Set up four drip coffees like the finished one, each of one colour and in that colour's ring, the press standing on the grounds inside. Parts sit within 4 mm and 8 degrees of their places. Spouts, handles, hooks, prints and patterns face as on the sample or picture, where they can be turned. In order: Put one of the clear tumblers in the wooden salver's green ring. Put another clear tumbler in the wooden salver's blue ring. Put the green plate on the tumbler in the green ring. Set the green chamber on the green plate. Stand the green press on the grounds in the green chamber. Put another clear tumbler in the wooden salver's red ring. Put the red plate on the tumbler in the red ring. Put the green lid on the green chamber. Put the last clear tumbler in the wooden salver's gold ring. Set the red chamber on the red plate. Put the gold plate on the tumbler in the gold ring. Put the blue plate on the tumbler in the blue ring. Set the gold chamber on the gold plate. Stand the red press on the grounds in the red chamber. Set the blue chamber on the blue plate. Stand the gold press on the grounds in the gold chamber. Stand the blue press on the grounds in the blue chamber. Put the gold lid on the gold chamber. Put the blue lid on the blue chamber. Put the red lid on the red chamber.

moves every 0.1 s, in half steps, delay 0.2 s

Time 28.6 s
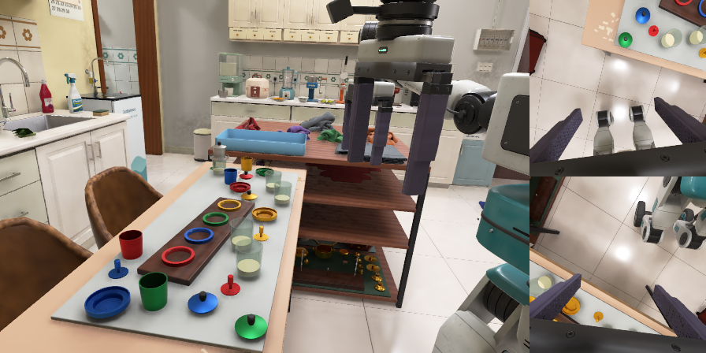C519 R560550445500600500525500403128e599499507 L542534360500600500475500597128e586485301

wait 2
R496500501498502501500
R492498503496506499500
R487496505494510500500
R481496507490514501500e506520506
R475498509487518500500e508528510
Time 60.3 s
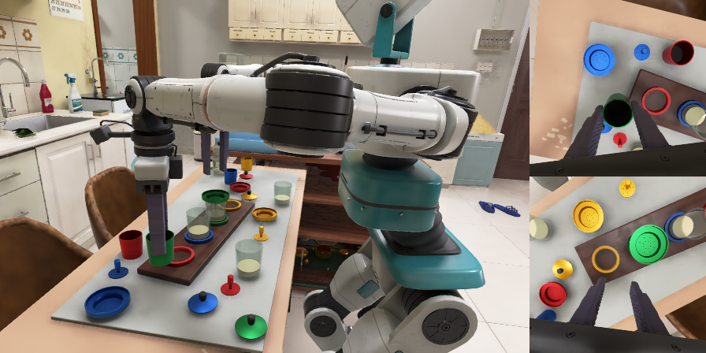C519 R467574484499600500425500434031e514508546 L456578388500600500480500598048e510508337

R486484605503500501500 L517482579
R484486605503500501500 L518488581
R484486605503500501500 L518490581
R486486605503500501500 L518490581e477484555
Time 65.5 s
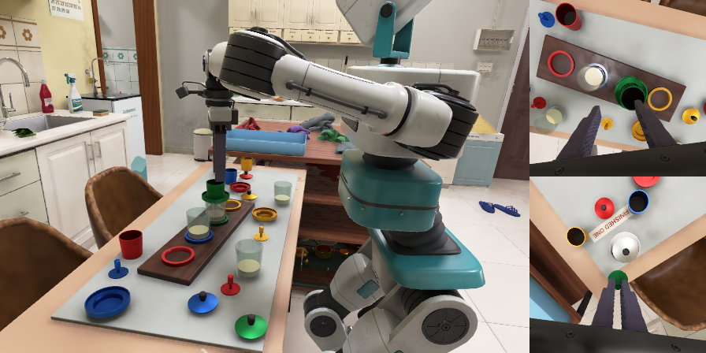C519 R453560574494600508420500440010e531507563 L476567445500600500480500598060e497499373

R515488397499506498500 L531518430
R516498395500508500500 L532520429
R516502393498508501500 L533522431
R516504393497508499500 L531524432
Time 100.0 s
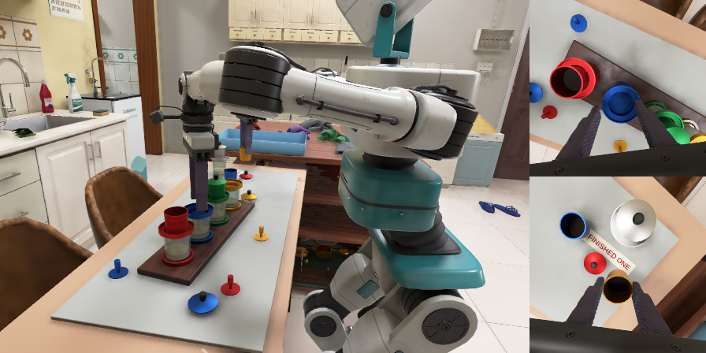C519 R484581569500600501463499593049e559512578 L466578429500600500463500593043e498504361

R491480389e466476487 L532496440
R491482391e461480484 L536500434
R491482391e455478480 L536504432
R493484390e451476475 L536508432
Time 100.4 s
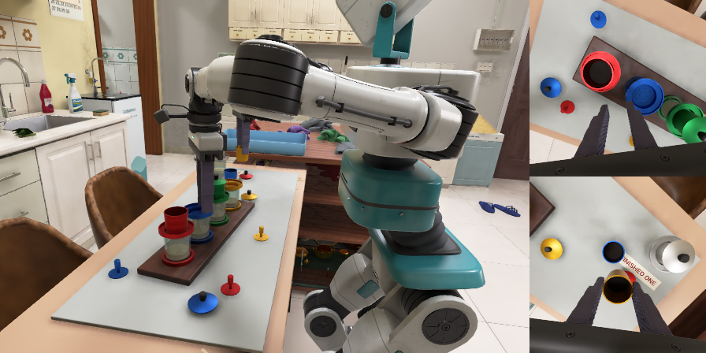C519 R482577545500600501463499593049e551508575 L472577417499600500463499593031e503504348

R491482391e447476470 L536512432
R491482391e443476465 L536516434
R491484391e441474457 L535520437
R491484391 L531528443
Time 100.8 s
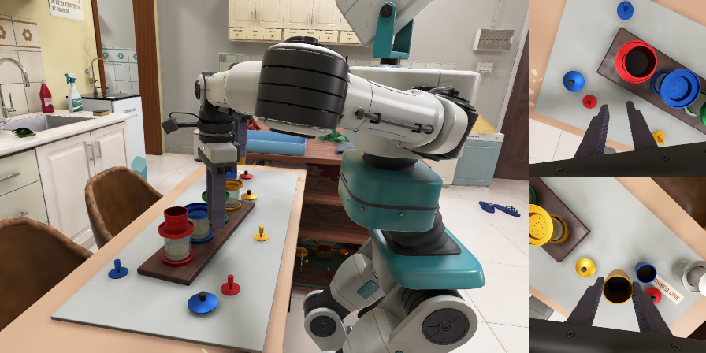C519 R481573521500600501463499593049e539502568 L480579402499600500463499593031e512505334

R491484391 L525536451
R491486391498500501500 L520540461
R493492394 L515544471
R493498407 L510542482e509512490
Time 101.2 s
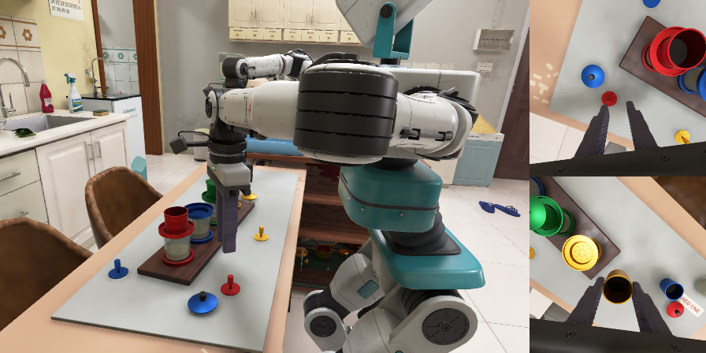C519 R479570497500600501463500593049e525498556 L486586391500600500463500593031e520510325

R493506424 L505534490e503508497
R496512453 L502524495e500506500
R498514477 L501516497
R499508492 L500506500
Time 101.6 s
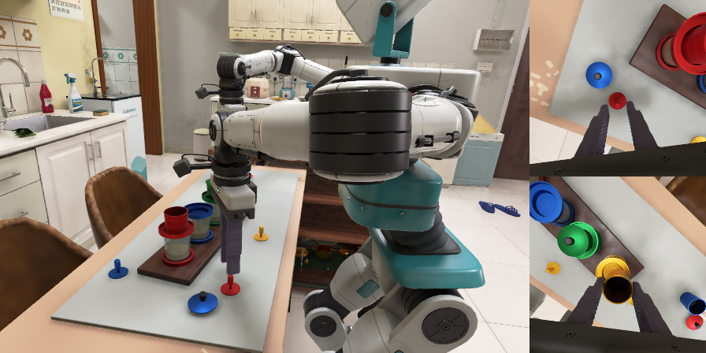C519 R478571481500600501463500593049e517496544 L488594388500600500463500593031e522512323

R499504498
hold
hold
R501510502 L500510500
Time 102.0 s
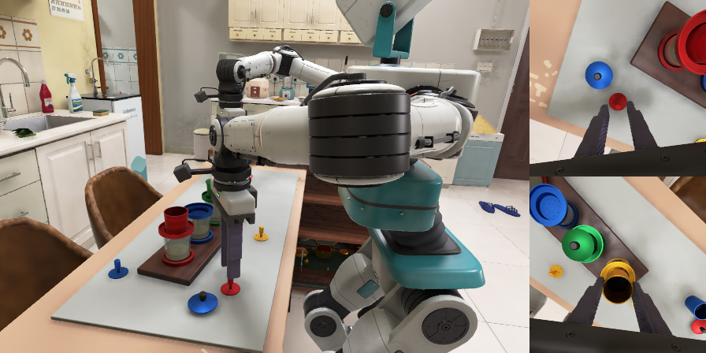C519 R478572479500600500463500593049e516497544 L488595388500600500463500593031e522513323

R503520503 L501520502
R501526502 L501522502
R500526500 L500518500500500500477
R500520500 L499512498
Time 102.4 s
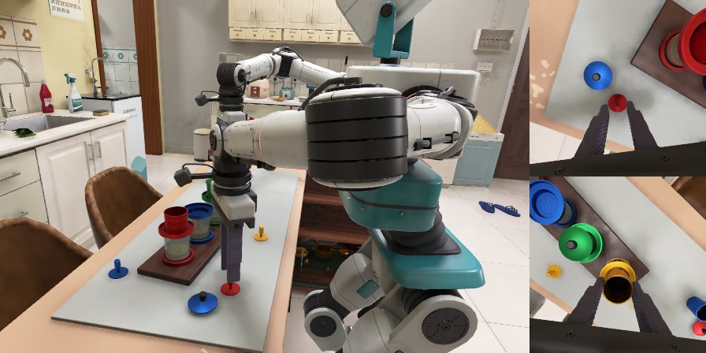C519 R478575480500600500463500593049e516498544 L488598389500600500463500593031e521514323

R500514500500500500512 L500506500
R500508500 L500502500
R500504500
hold
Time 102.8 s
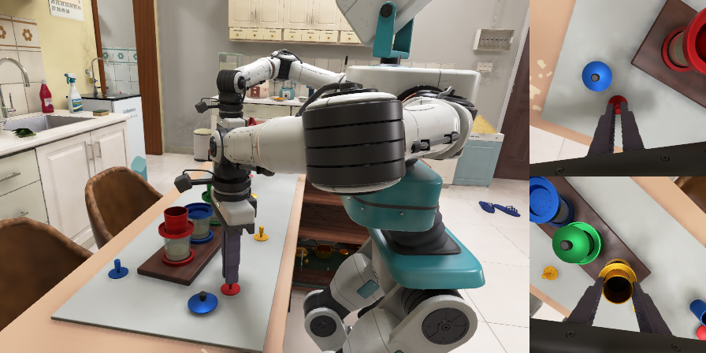C519 R478579480500600500463500593049e515500544 L488600388500600500463500593010e521515323

L500500500500500500497
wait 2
R500490500 L500494500
R500478500e504486499 L500484500
R500466500e506480498 L500470500
